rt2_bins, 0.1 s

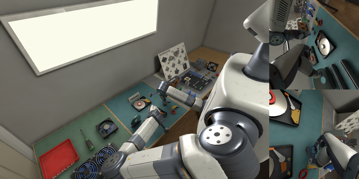R 402 -282 40, -40 -4 -91, 63 -73 -24, 17, tips 17 24 108, 17 66 108, 6 45 63, -10 43 55, -22 42 51. L 418 -52 92, 59 -1 -80, 9 100 5, 56, tips 15 2 124, 15 -95 125, 6 -43 74, -10 -40 66, -22 -39 60. Base. Camera 160 446 837, 45 -60 -66, -82 -57 -4

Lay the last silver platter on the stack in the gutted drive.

0 128 146 128 137 118 151 252 128 128 128 128 128 128 128 128 128 128 128 128 128 128 128 133 137 125 133 104 117 106 128 128 128 128 128 128 128 128 128 128 128 128 128 128 128 128 128 128
